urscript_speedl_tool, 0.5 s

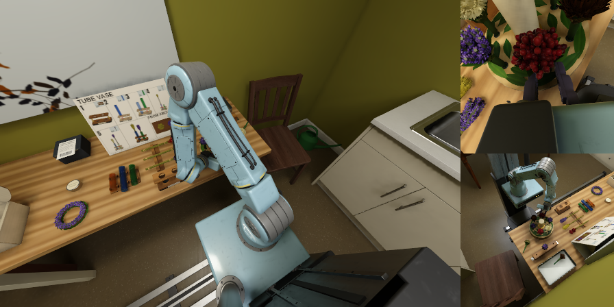R -89 627 441, 39 53 75, 89 0 -46, 26. Base. Camera 696, 0 81 59, 100 0 0

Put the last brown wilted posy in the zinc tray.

speedl(in_tool([0.060, 0.083, -0.121, -0.55, -0.09, 0.30]), a=5)
rq_move(164)
set_base([0.000, 0.000, 0.000])
